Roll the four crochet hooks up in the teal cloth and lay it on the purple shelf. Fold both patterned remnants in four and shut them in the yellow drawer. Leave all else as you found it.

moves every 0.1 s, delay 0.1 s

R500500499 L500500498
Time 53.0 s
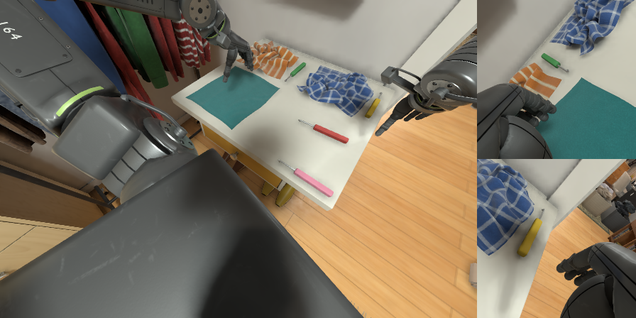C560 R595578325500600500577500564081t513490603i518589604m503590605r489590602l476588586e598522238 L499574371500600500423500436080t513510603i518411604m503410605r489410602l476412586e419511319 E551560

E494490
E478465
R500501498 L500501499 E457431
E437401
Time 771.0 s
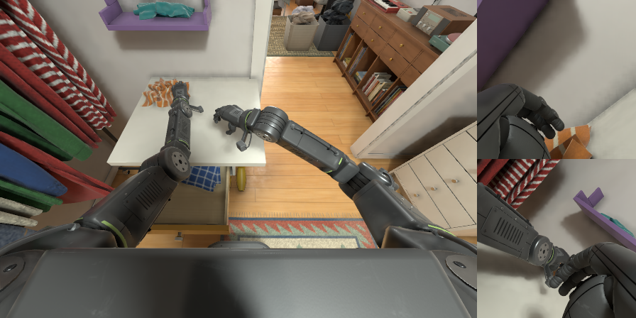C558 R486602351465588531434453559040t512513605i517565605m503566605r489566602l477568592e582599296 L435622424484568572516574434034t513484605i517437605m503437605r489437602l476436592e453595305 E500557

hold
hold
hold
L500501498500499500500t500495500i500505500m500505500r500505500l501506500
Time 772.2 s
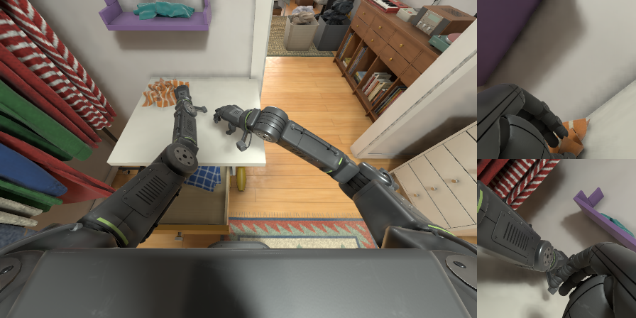C558 R486602351465588531434453559040t512513605i517565605m503566605r489566602l477568592e582599296 L436624423480569570520573434011t513473605i517449605m503449605r489449602l477449592e458593305 E500557

L501503497500498500500t500495500i500505500m500505500r500506500l500505500
L501503496500498500500t500495500i500505500m500506500r500506500l500505500
L501503496499498500500t500495500i500506500m500506500r500506500l500505500e501500500
Lt500495500i500506500m500506500r500506500l500505500
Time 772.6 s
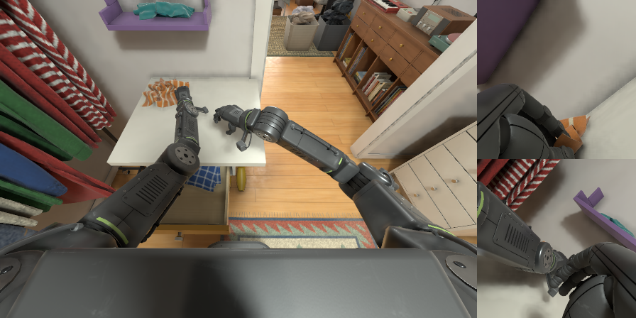C558 R486602351465588531434453559040t512513605i517565605m503566605r489566602l477568592e582599296 L437624422478569569521573435001t513468605i517454606m503455606r489456603l476454592e459593305 E500557

L500502497500499500500t500494500i500506499m500506500r500505500l500505500
Lt500493499i500506498
Li500503499m500503499
Lt501488497i499506498m501504498l501501500
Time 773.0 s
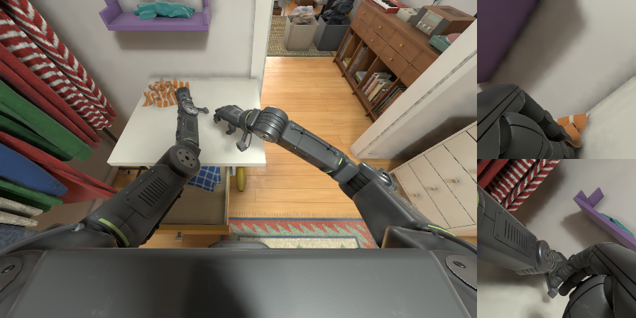C558 R486602351465588531434453559040t512513605i517565605m503566605r489566602l477568592e582599296 L437625422477569569522572435000t513468606i518457606m503460607r489461603l476460592e460594304 E500557

Lt501483495i499508497m501505497
Lt501482494i499509497m501506497
Lt501481494i499511496
hold
hold
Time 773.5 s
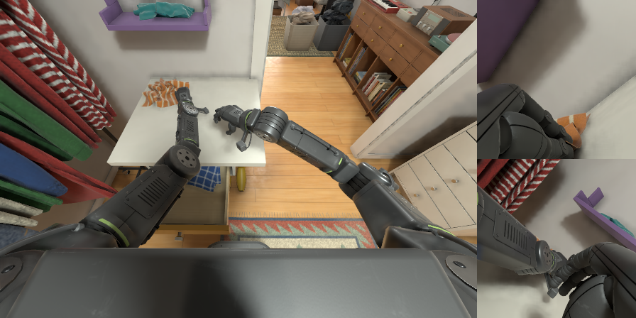C558 R486602351465588531434453559040t512513605i517565605m503566605r489566602l477568592e582599296 L437625422477569569522572435000t512465606i518457606m504460607r489462603l477460592e459594304 E500557

hold
hold
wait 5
Le504493504
hold
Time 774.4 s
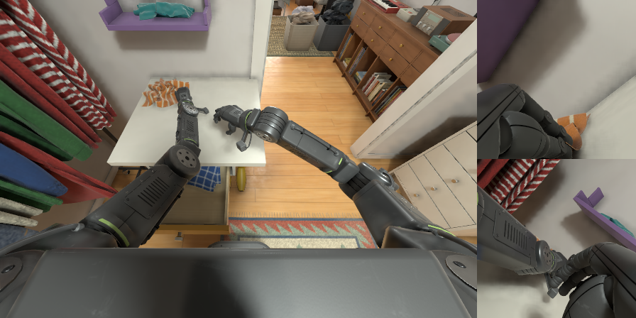C558 R486602351465588531434453559040t512513605i517565605m503566605r489566602l477568592e582599296 L437625422477569569522572435000t512465606i518458605m504459607r489462603l477460592e459594304 E500557

hold
Le505491505
hold
Le506489505
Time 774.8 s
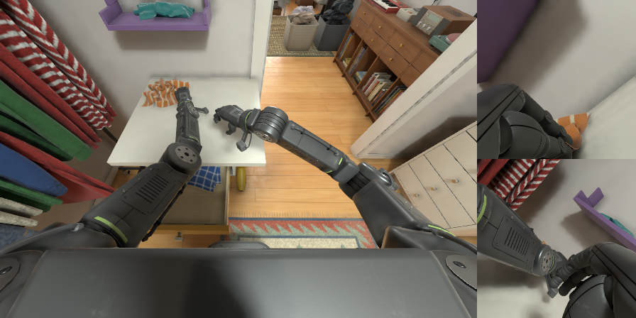C558 R486602351465588531434453559040t512513605i517565605m503566605r489566602l477568592e582599296 L436625422477569569522572435000t512465606i518458605m504459607r489462603l477460592e461593305 E500557

hold
Le505488506
hold
R501500499 L499499497499501501500e505493503
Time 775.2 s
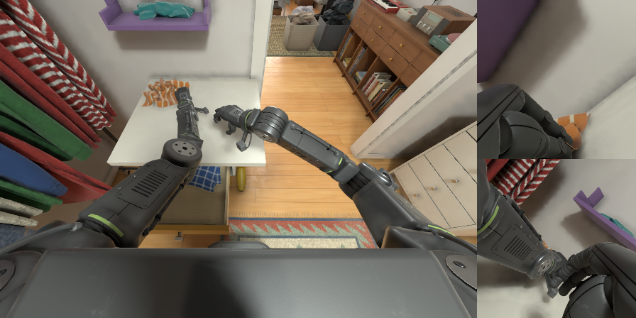C558 R486602351465588531434453559040t512513605i517565605m503566605r489566602l477568592e582599296 L436625422477569569522573435000t512465606i518458605m504459607r489462603l477460592e463590306 E500557

R502499499498500501500 L498495496499502501500e506505496
R504498498497500502500 L494488495500502501500e499519489
R505498498496501503500 L496484494501503500500e487532483
R505498498496501503500 L503484493501504500500e476535481
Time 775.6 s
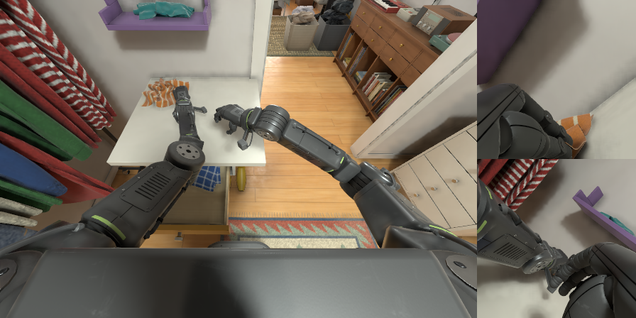C558 R487601351463589529435454560040t512513605i517565605m503566605r489566602l477568592e583598296 L435623421478569569521572434000t512465606i518458605m504459607r489462603l477460592e464591305 E500557

R504498498495500503500 L508487493501504500500e472530483
R505497499495500504500 L509486491501505500500
R507496499493500505500 L508483487501508499500
R508495499492501505500 L509479481501511499500
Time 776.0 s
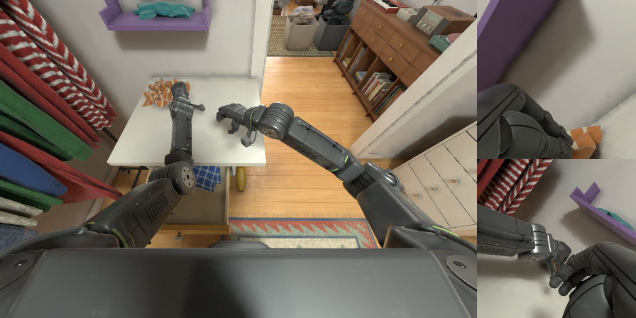C558 R488600350460588524437455563040t512513605i517565605m503566605r489566602l477568592e585598295 L436617419481569570518573434000t511465606i518458605m504459607r489462603l477460592e456602299 E500557

R508495498491501506500 L511477474501514500500
R508495498491501506500 L512476470501515500500
R509496499491501506500 L512475467501516500500
R509496499492500506500 L512475467502516500500
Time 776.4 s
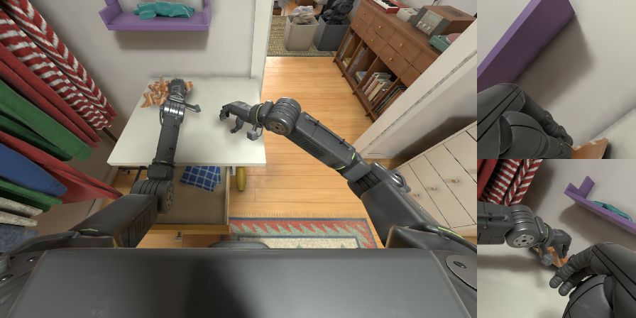C558 R491598350454588514441458568040t512513605i517565605m503566605r489566602l477568592e587597295 L440609411492568573508573432000t511465606i518459605m504459607r489462603l477460592e441611290 E500557

R510496499492500506500 L511474467502516500500
R509495499491501506500 L510474468502516500500
R509495498491501506500 L509473468502515500500
R509495498491501506500 L508473468502515500500
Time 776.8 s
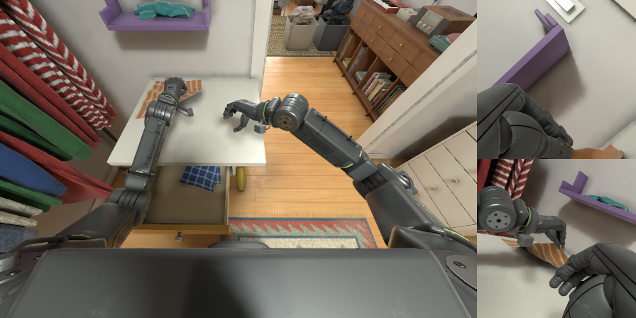C558 R494596350447585504444461574040t512513605i517565605m503566605r489566602l477568592e590596294 L445599398507567574495574433000t511465606i518459605m504459607r489462603l477460592e421612282 E500557

R510496498491501506500 L508473467503515500500t503482494
R510496499491500506500 L508472467503515500500
R509496499492500506500 L508472468503515500500
R508496499492500505500 L507474471502514500500
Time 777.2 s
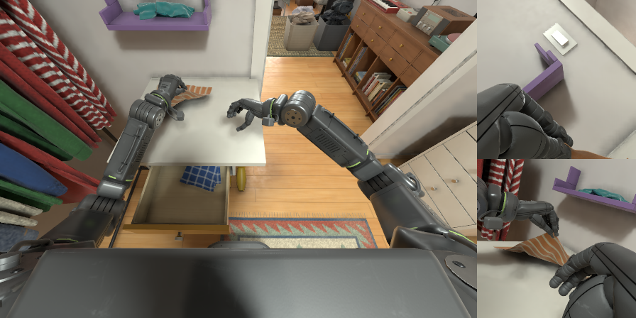C558 R497594349442581497447465577040t512513605i517565605m503566605r489566602l477568592e592595293 L448591388518565573485576436000t511465606i518459605m504459607r489462603l477460592e411609277 E500557

R507497498494501504500 L506478476502511500500e468476495
R505498498495501503500 L504484484502508500500e478481497
L502490492
hold
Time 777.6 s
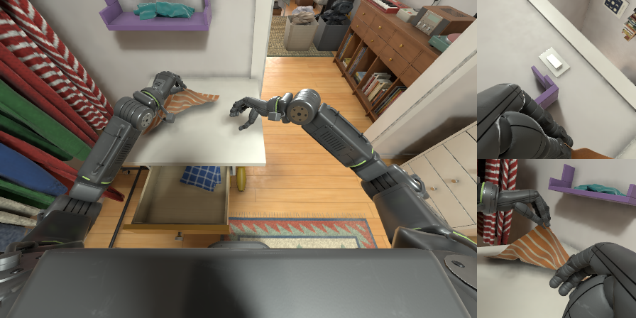C558 R499593349438578491449469580040t512513605i517565605m503566605r489566602l477568592e594595292 L451585381527564572477577440000t511465606i518459605m504458607r489462603l477460592e400603274 E500557

hold
L500499499
R501501499
hold
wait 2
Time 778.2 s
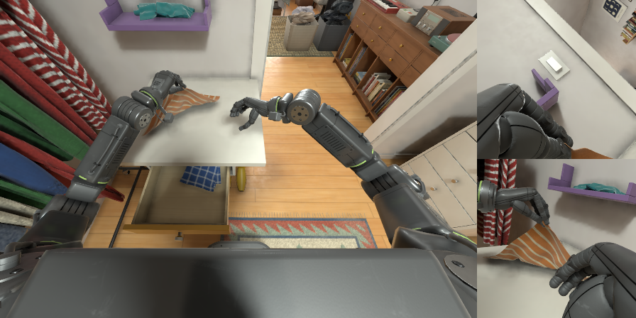C558 R499593349438578491449469581040t512513605i517565605m503566605r489566602l477568592e594595292 L450584381528564572477577441000t511465606i518459605m504458607r489462603l477460592e399602274 E500557

L501499499
Re501495502 L501497499
R501501499e501493501 L501494499e499492503
Re500492499 L501492499e499489502
Re499491498 L501489499e500487502
Re499490497 L501487499e500485502
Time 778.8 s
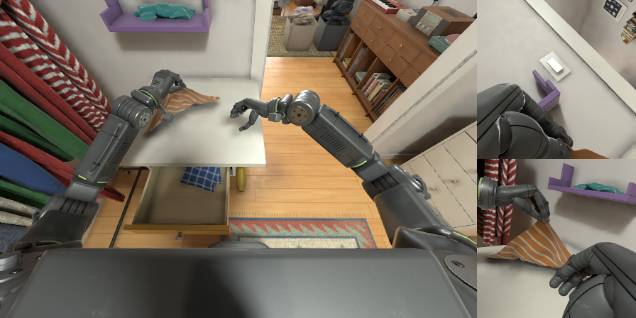C558 R499595349438578491449469581040t512513605i517565605m503566605r489566602l477568592e594595291 L450584381528564572477577441000t511465606i518459605m504458607r489462603l477460592e399601274 E500557

Re499488497 L501485499e500483502
Re499487496 L501483499e500480502
R500502499e499486495 L500480498e500478502
Re498485495 L500478498e500476502
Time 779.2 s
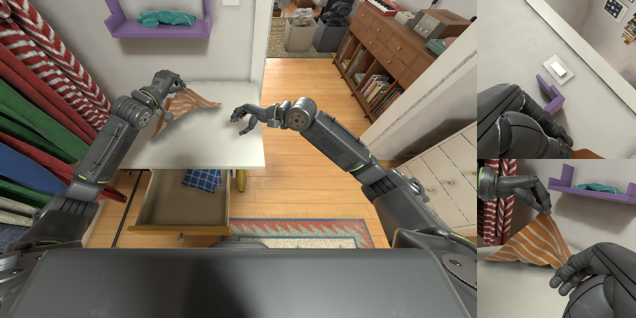C558 R499600349438578491449469580040t512513605i517565605m503566605r489566602l477568592e594597290 L450584381528564572477577441000t511465606i518459605m504458607r489462603l477460592e399602274 E500557

Re498483495 L501477498e500475502
Re498482494 L501476499e500473503
R501501499e498481494 L501475499e500472503
Re498481494 L501473499e500472503
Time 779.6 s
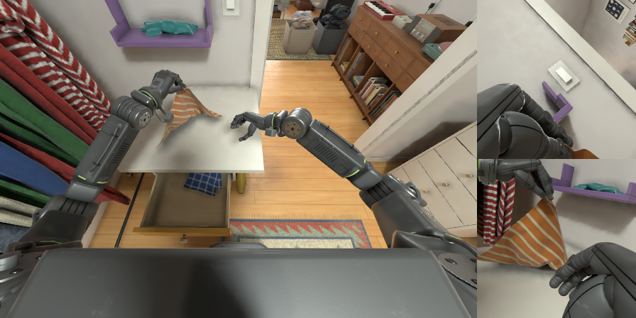C558 R499608349438578491449469580040t512513605i517565605m503566605r489566602l477568592e594600287 L450584380528564572477577441000t511465606i518459605m504458607r489462603l477460592e399602274 E500557

Re497481495 L501473499e500472503
Re497481495 L501472499e500472503
Re497480496 L501472499e500471503
Re497480496 L501472499e500471503
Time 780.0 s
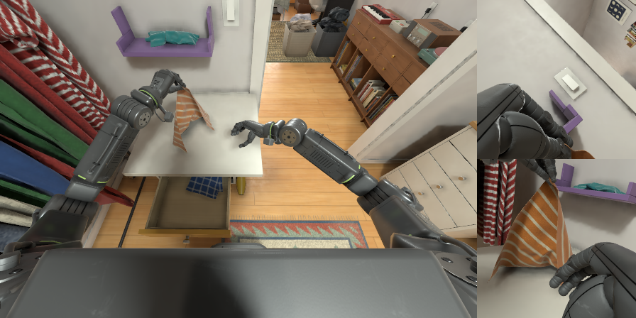C558 R499617349438578491449469580040t512513605i517565605m503566605r489566602l477568592e593603285 L450584381528564572477577441000t511465606i518459605m504458607r489462603l477460592e399601274 E500557

Re496480496 L501473499e500472503
R501500499e496480496 L501474498e500472502
Re496479497 L501475498e500472502
Re496479497 L500476499e500473502
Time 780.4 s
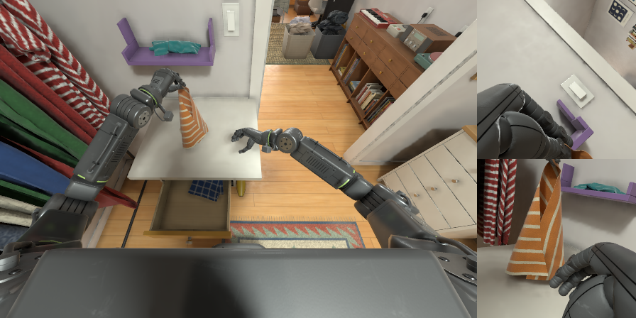C558 R499626349438578491449469581040t512513605i517565605m503566605r489566602l477568592e592605283 L450583381528564572477577441000t511465606i518459605m504458607r489462603l477460592e399601274 E500557

Re495480498 L500477499e500473502
Re495480498 L501479499e501475501
Re495483498 L501481499e500477501
Re496485499 L501483499e500480502
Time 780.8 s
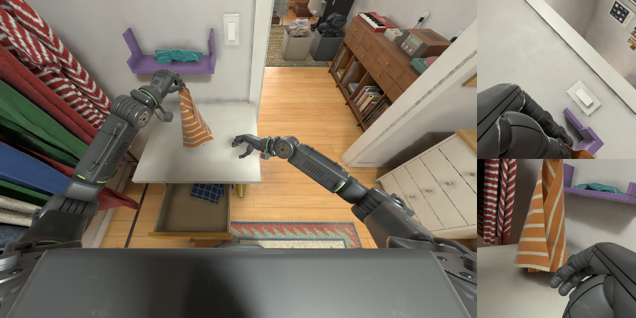C558 R499635349438578491449469580040t512513605i517565605m503566605r489566602l477568592e590607281 L450584381528564572477577441000t511465606i518459605m504458607r489462603l477460592e399601274 E500557

R501500499e496488499 L501485498e500483502
Re497490500 L501488498e500486503
Re497492500 L501490498e500488503
L501493499e500491503
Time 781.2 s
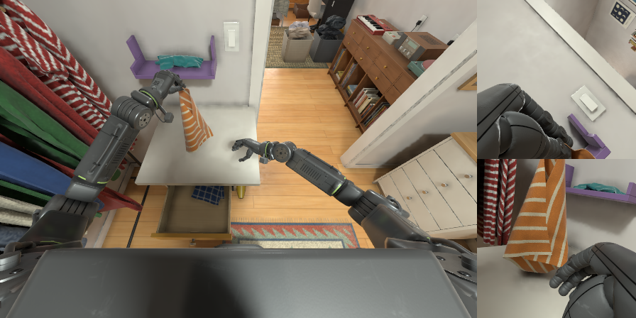C558 R499642349438578491449469581040t512513605i517565605m503566605r489566602l477568592e589609280 L450584380528564572477577441000t511465606i518459605m504458607r489462603l477460592e399601274 E500557

L501495499
hold
hold
hold
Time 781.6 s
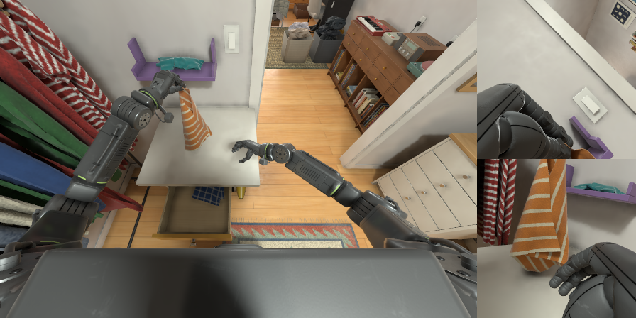C558 R499643349438578491449469580040t512513605i517565605m503566605r489566602l477568592e588609280 L450584381528564572477577441000t511465606i518459605m504458607r489462603l477460592e399602274 E500557

hold
hold
hold
hold
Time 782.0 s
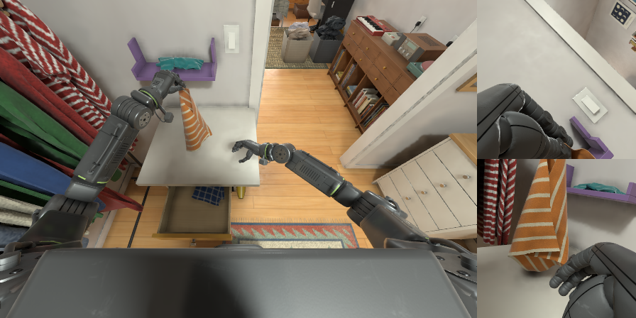C558 R499643349438578491449469581040t512513605i517565605m503566605r489566602l477568592e589609280 L450584380528564572477577441000t511465606i518459605m504458607r489462603l477460592e399602274 E500557

hold
hold
hold
hold
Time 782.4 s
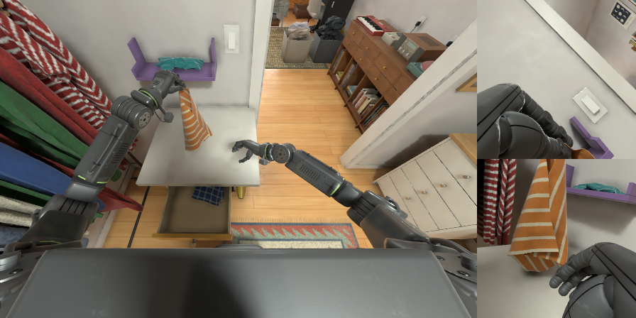C558 R499643349438578491449469581040t512513605i517565605m503566605r489566602l477568592e589609280 L450584380528564572477577441000t511465606i518459605m504458607r489462603l477460592e399602274 E500557

hold
hold
hold
hold
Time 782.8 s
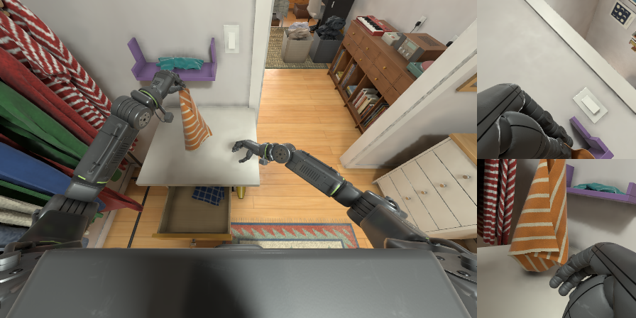C558 R499643349438578491449469581040t512513605i517565605m503566605r489566602l477568592e589609280 L450584380528564572477577441000t511465606i518459605m504458607r489462603l477460592e399602274 E500557

hold
hold
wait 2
R502500499499502502500 L502499496500502500500
R502499498498504505500 L504498494499505500500
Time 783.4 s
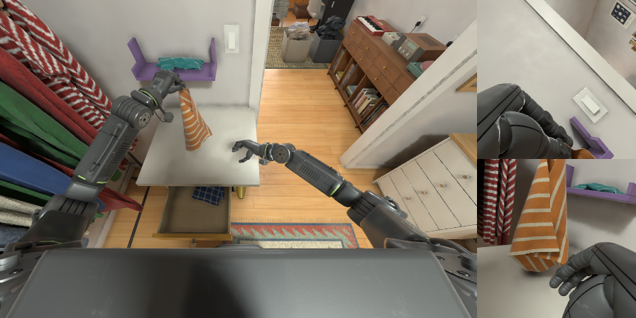C558 R499643349438578491450469581040t512513605i517565605m503566605r489566602l477568592e589609280 L450584380528564572476577441000t511465606i518459605m504458607r489462603l477460592e399601274 E500557

R503498497496507509500 L505495490499509501500
R503496496494510511500 L506494487499512501500
R503496496492511513500 L506493485499513502500
R503496496492512514500 L507493485498514501500
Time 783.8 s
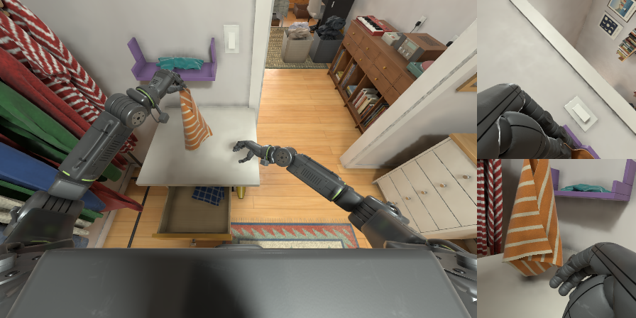C558 R499641348430571493460469586040t512513605i517565605m503566605r489566602l477568592e589611277 L452582377535565568470576443000t510465606i518459605m504458607r489462603l477460592e394596273 E500557

R503497496492512514500 L507493485498514501500
R503497496493512514500 L507493485498514501500
R503497496493512514500 L506493485498514501500
R503497496493512514500 L506493486498513501500
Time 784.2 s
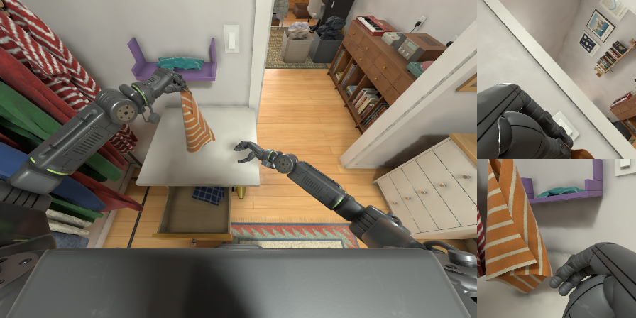C558 R500640347418558497478473594040t512513605i517565605m503566605r489566602l477568592e589614271 L455580372545567560459574447000t510465606i518460605m504458608r489462603l477460592e386583273 E500557

R503497495492512514500 L507493486499513501500
R503497495492512514500 L508492485499514501500
R502497495492512514500 L508492485499515501500
R502497496493512514500 L509493485498515501500
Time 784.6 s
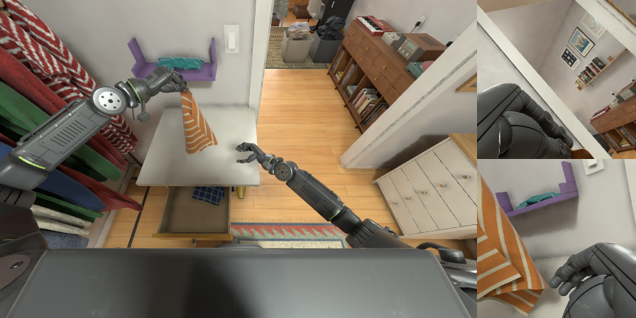C558 R500638346410543505496480598040t512513605i517565605m503566605r489566602l477568592e587618264 L457577368552569551450573453000t510465606i518460605m504458608r489462603l477460592e383577273 E500557

R503497496493512513500 L508492485499515501500
R503497496493511513500 L508493486499514501500
R502498496493510511500 L507494488499512501500
R502499497495508509500 L505495490499509501500
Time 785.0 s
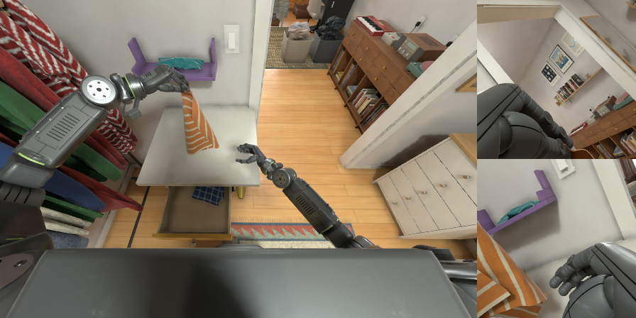C558 R500636345406530514512490599040t512513605i517565605m503566605r489566602l477568592e580624254 L460575363559570540442572461000t510465606i518460605m504458608r489462603l477460592e385580275 E500557

R502500498497505506500
hold
L502500498
hold
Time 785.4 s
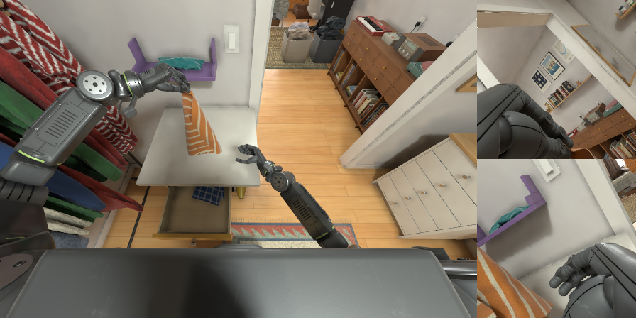C558 R501635345405524519518495598040t512513605i517565605m503566605r489566602l477568592e575626249 L461574361561571536439571464000t510465606i518460605m504458608r489462603l477460592e386580276 E500557

hold
hold
hold
hold
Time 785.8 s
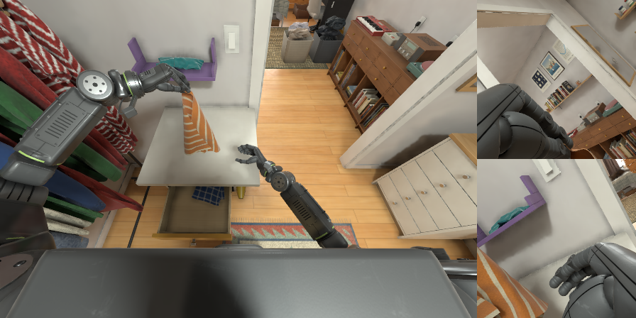C558 R500635345405524519518495598040t512513605i517565605m503566605r489566602l477568592e575626249 L461574361561571536439571464000t510465606i518460605m504458608r489462603l477460592e386580276 E500557

hold
L502501499
hold
L502501499
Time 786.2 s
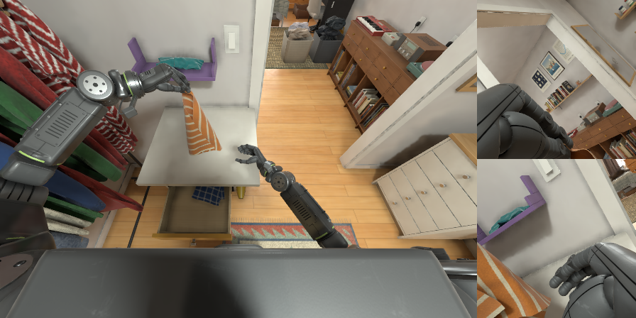C558 R500635345405524519518495598040t512513605i517565605m503566605r489566602l477568592e575626249 L461574361561571536439571464000t510465606i518460605m504458608r489462603l477460592e386580276 E500557

hold
hold
hold
hold
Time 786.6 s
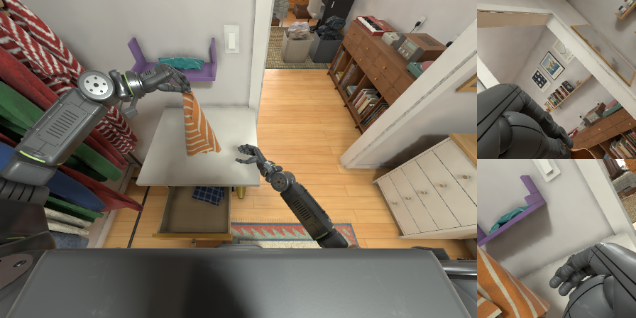C558 R500635345405524519518494598040t512513605i517565605m503566605r489566602l477568592e575626249 L461574361561571536439571464000t510465606i518460605m504458608r489462603l477460592e386580276 E500557

hold
hold
hold
hold
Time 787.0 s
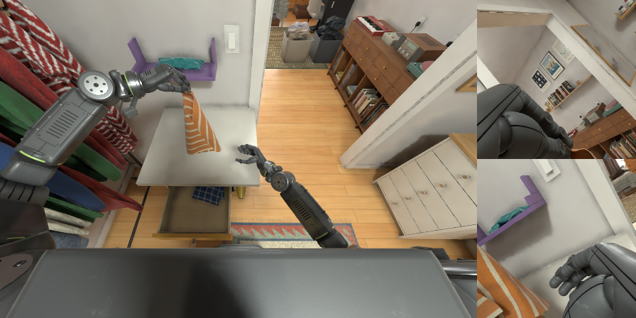C558 R500635345405524519518495598040t512513605i517565605m503566605r489566602l477568592e575626249 L461574361561571536439571464000t510465606i518460605m504458608r489462603l477460592e386580276 E500557

hold
hold
hold
hold
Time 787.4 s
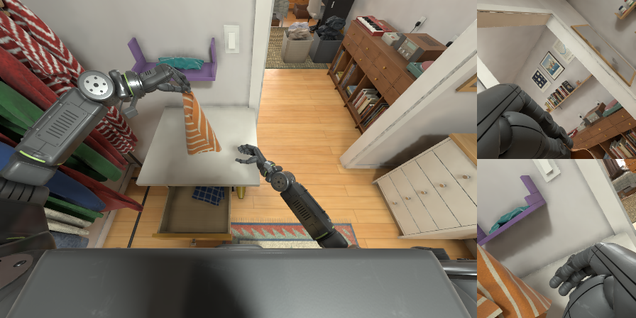C558 R500635345405524519518494598040t512513605i517565605m503566605r489566602l477568592e575626249 L461574361561571536439571464000t510465606i518460605m504458608r489462603l477460592e386580276 E500557

hold
hold
hold
hold
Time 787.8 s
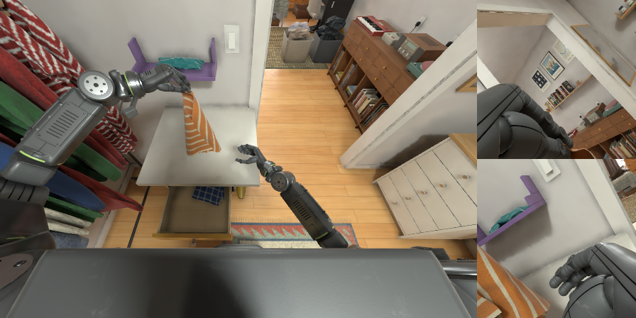C558 R500635345405524519518494598040t512513605i517565605m503566605r489566602l477568592e575626249 L461574361561571536439571464000t510465606i518460605m504458608r489462603l477460592e386580276 E500557

hold
hold
hold
hold
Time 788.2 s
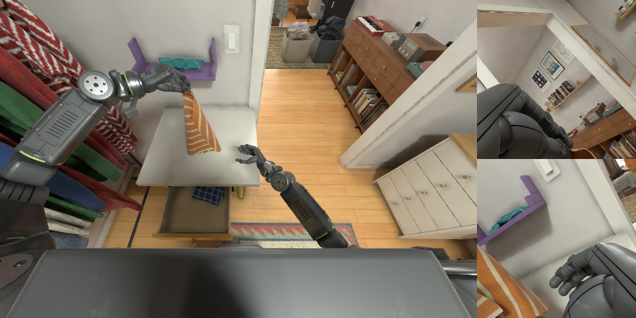C558 R500635345405524519518495598040t512513605i517565605m503566605r489566602l477568592e575626249 L461574361561571536439571464000t510465606i518460605m504458608r489462603l477460592e386580276 E500557

hold
hold
hold
hold
hold
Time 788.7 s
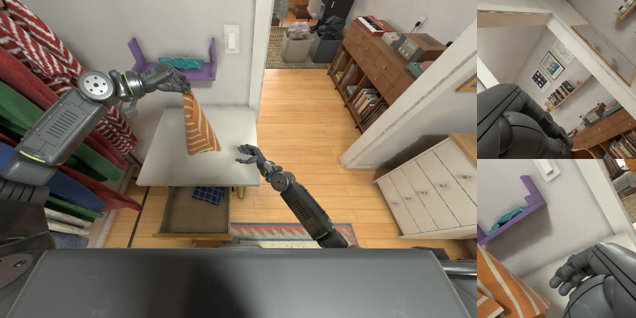C558 R500635345405524519518494598040t512513605i517565605m503566605r489566602l477568592e575626249 L461574361561571536439571464000t510465606i518460605m504458608r489462603l477460592e386580276 E500557

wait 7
R496501500500501500500t500501500i500499500m500498500r500498500l500498500
R489500502499502500500t500502500m500499500r500496500l500496500
R481500505498503500500t501507499i500497500m500498500
R474500507498504501500t500503500m500497500
R470500508498504501500t500504500m500498500
